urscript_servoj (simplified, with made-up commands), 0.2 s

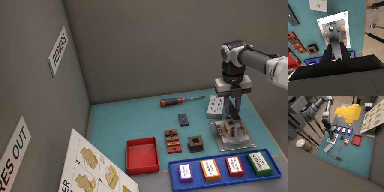R joints -57 111 83 134 -110 -80 -167, 565 -79 116, 0 0 -100, -100 0 0, 26. Torso joints 624. Base. Camera 846 821 785, 2 -85 -53, -99 6 -13
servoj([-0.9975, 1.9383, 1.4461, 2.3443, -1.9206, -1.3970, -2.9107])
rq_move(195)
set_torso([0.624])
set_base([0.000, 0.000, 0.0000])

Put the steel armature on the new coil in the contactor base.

servoj([-0.9946, 1.9333, 1.4598, 2.3488, -1.9059, -1.3894, -2.9199])
rq_move(209)
set_base([0.000, 0.000, 0.0001])
